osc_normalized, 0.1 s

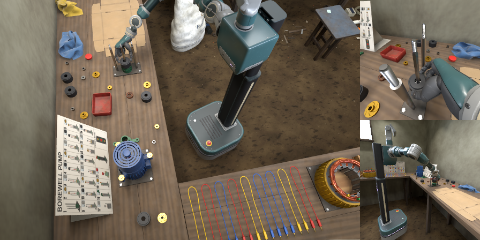R 496 -395 890, 16 58 -80, 96 -27 -1, 35, tips 16 13 124, 15 81 125, 6 45 62, -10 43 56, -22 41 51. Base. Camera 678 564 2036, -22 -37 -90, -88 47 3

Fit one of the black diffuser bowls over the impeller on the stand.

[0.000, 0.008, -0.008, 0.000, 0.000, 0.000, 0.59, 0.000, 0.000, 0.000, 0.000, 0.000, 0.000, 0.000, 0.000, 0.000, 0.000, 0.000, 0.000, 0.000, 0.000, 0.000, 0.000, 0.000, 0.000]
